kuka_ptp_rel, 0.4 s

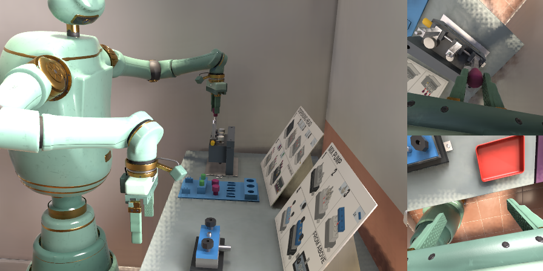R joints 37 85 -41 116 113 -101 60, 367 -436 954, 0 0 -100, 0 -100 0, 110. L joints 61 65 -43 90 123 -130 -91, 472 460 1014, 0 -1 -100, -43 90 -1, 26. Torso joints 350. Base. Camera 562 -1246 1404, -8 96 -28, 100 9 2

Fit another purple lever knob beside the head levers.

R: PTP_REL {A1 -0.02, A2 0.03, A3 0.00, A4 -0.02, A5 -0.01, A6 0.06, A7 -0.06}
L: PTP_REL {A1 -0.04, A2 0.06, A3 0.03, A4 0.04, A5 0.01, A6 0.03, A7 -0.06}
L: GRIP(39.0)
